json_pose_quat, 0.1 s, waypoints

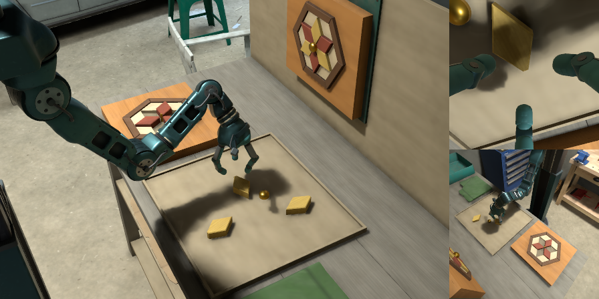R 538 35 89, 0 1 -100, -58 82 1, 61, tips 0 -39 152, 34 19 152, -34 19 152. Base. Camera 43 -1060 1098, 31 72 -62, 90 -43 -6
{"arm": {"position": [0.538, 0.035, 0.089], "rotation": [0.000, -0.303, 0.953, 0.003], "gripper": 0.061, "thumb": [0.000, -0.039, 0.152], "index": [0.034, 0.019, 0.152], "middle": [-0.034, 0.019, 0.152]}, "base": [0.000, 0.000, 0.000]}

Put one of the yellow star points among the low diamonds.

{"arm": {"position": [0.542, 0.017, 0.083], "rotation": [0.001, -0.265, 0.964, 0.000], "thumb": [0.000, -0.038, 0.153], "index": [0.032, 0.019, 0.152], "middle": [-0.032, 0.019, 0.152]}}
